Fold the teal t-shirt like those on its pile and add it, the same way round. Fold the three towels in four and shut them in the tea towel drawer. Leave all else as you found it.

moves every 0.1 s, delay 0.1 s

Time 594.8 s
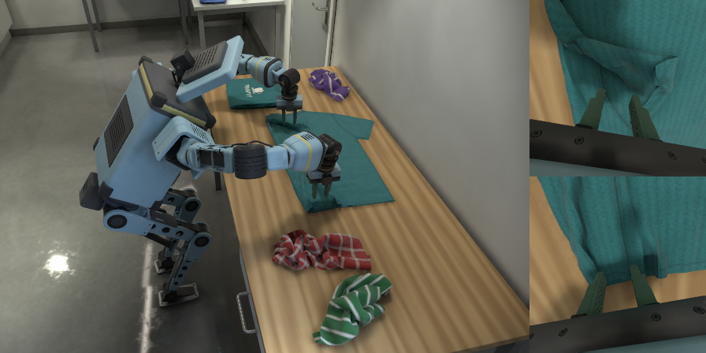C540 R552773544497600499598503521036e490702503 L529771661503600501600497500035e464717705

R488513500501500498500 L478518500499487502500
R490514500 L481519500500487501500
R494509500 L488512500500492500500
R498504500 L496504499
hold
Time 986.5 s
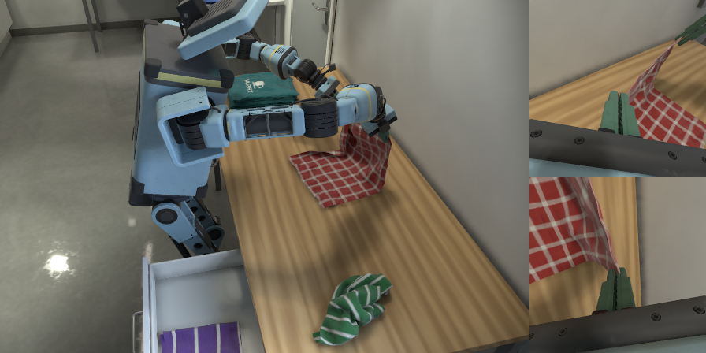C540 R610727565545587518583452529002e538660497 L585727621576549457448508415002e480692688

R505526499501502498500 L508527502500498503500e508506492
R503526499501501498500 L506527502500498503500e508504492
R501526499501501498500 L504526501500499504500e508500492
R499526498502501499500 L502526501500499504500e507502493
R497524497 L499524499499498504500e504506494
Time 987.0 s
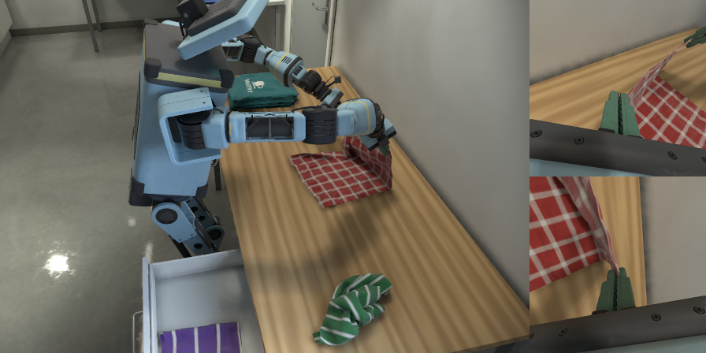C540 R613741565548586518582449526002e539668499 L590741622575553460450505413002e485693684

R490519495500501502500 L492519497500499505500e499506498
R483513493498501504500 L484513495501500505500e495504503
R477509492497501506500 L477509493501501505500
R474509492497500507500 L474510493500501505500
R475509492497500506500 L475510493500501505500
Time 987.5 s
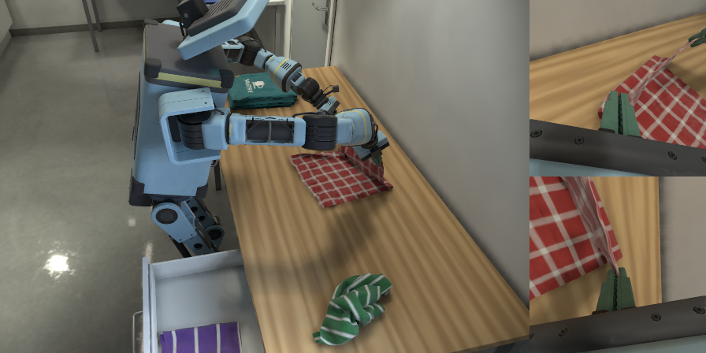C540 R606751562544588517585453525002e539671497 L584751619570560461451501413002e484695684

R476512493497500506500 L475513493500501505500
R476514493497500506500 L475514494500501504500
R476514493498500506500 L475515494500501504500
R476514493498500506500e499500496 L476514495500501503500
R478513494497500505500 L478514495501500503500
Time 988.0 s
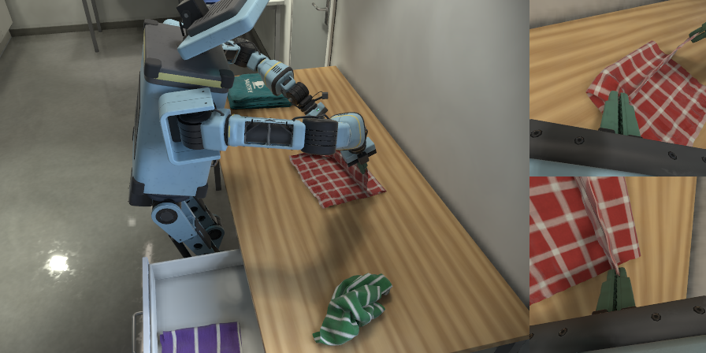C540 R592757559533593513589464527002e539672492 L570757616565565460449497414002e479699687

R487508496498500503500 L486508497501500502500
R494505498
L500500501
L500501501500500501500
hold
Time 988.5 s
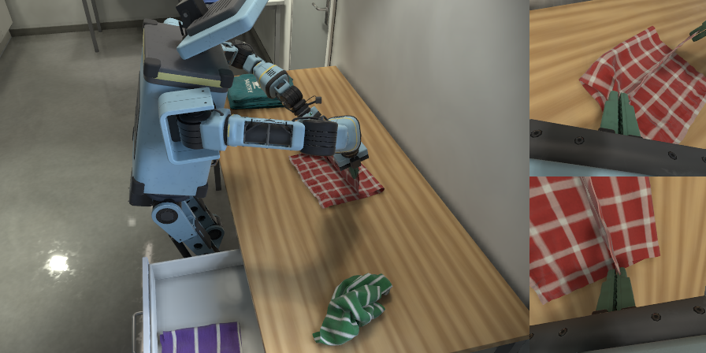C540 R586761558529595512591469528002e538672492 L564761615563566460449496414002e476701688

hold
R494505498499500502500 L493505499
R487510496498499503500 L487510497501500501500
R484513495498499503500 L483513496
R484512495498499503500 L483512496501500501500
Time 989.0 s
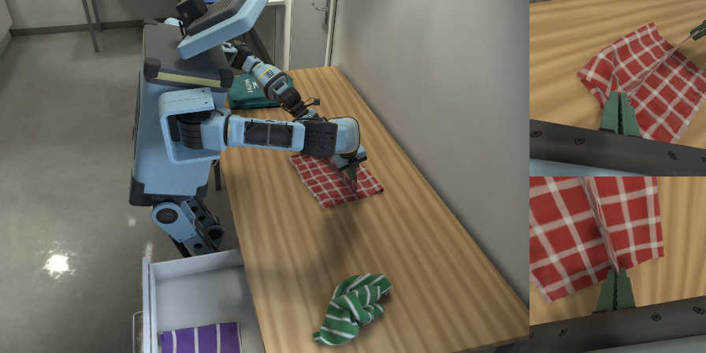C540 R583763557526596511591472529002e538673491 L561763614562567460449496414002e475702688

R484512494497499504500 L483513496501500502500
R484512494497499504500 L483512496
R484512494498499504500 L483512495501500501500
R484511492498498504500e500502498 L483512494501500501500
R484510491498498504500e500500497 L484511492501500501500
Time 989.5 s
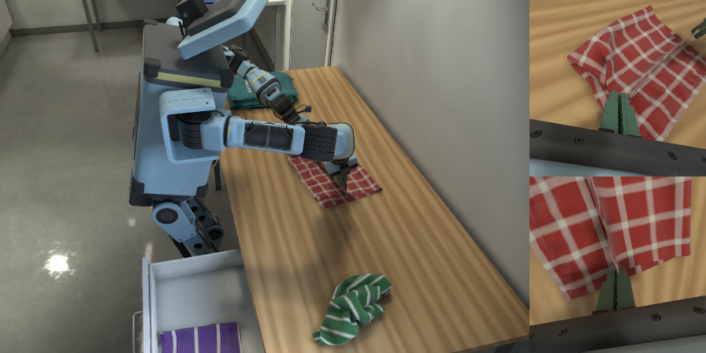C540 R574770555520598508593479531002e538676490 L552769612561569461449496414002e470707689

R485510490498498504500 L484510491501500501500
R485510488497498504500 L484510490501500501500
R486509487497498504500 L485510489501500502500
R487508486498499505500 L486509487
R488507484498500505500 L487508486501500501500
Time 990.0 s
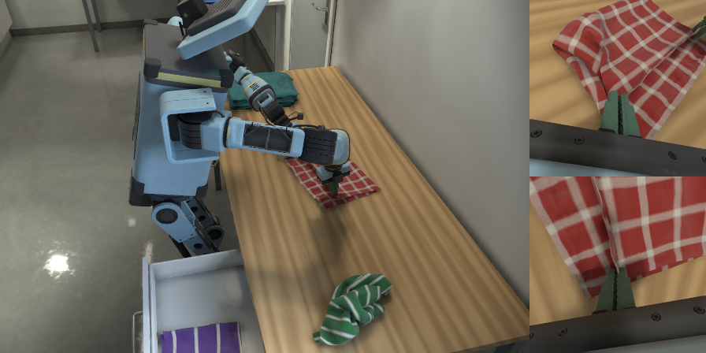C540 R566775550512599505592487536002e537677488 L544775607560570461449496414002e467713687

R488506483497500504500 L487507485501500501500
R489506483497500504500 L489507485501500502500
R493504489 L492506491
hold
L498504500501500501500
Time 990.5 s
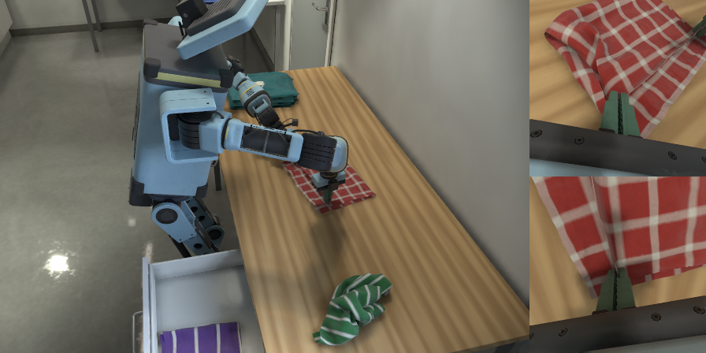C540 R560778543505600502593494536002e536678483 L538777600559571462449496414003e466717684

hold
hold
R501498497 L498500497503500506500
R500497495500500501500 L496497495505500510500
R497498492 L495496493505500509500
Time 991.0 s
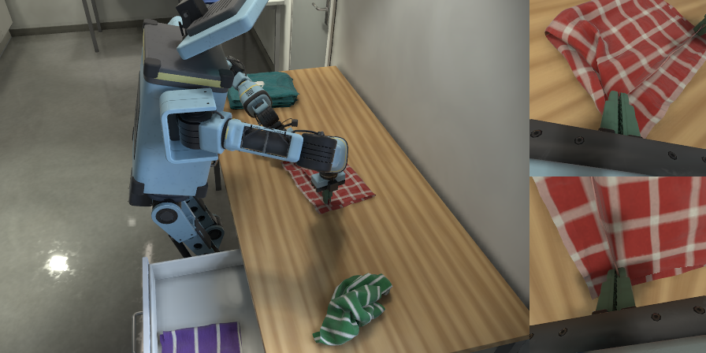C540 R560778542505600502593495536002e536678482 L537777600557573463449497414002e467717684

R495499492499500502500 L493497493504500507500
R493499491e497504490 L491498492503500505500
R492500490498500502500e496506488 L491500492502500504500
R491501489498500503500 L491501491502500504500
R493500490 L491501491502500503500
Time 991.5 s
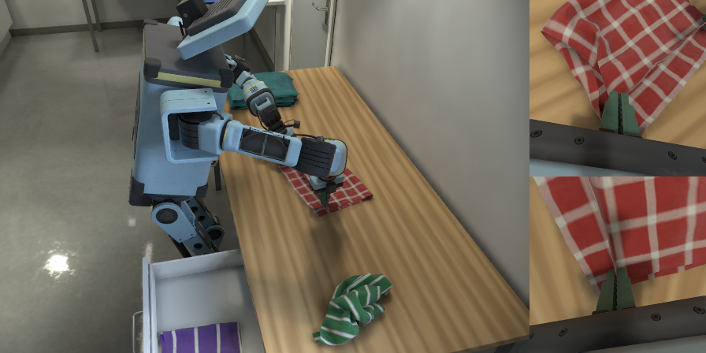C540 R556777538502600501593498536002e535679478 L534776595548582468449496414002e473715681

R495500493499500501500 L494500495
L497500499501500501500
hold
hold
R498500498500500500511 L499500501500500500511
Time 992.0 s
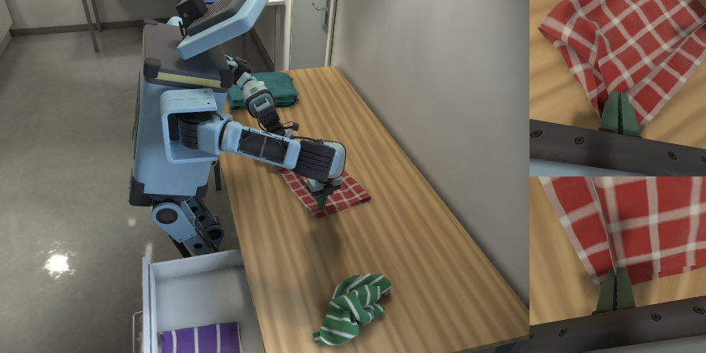C540 R554777536500600500593500536002e534679475 L531776593546583470449497414002e475716679

R495500497500500500525 L497500502500500500524
R493499498 L496499502
R493499499500500500517 L497499501500500500521
R493499498 L497499501
R493497498 L497497502
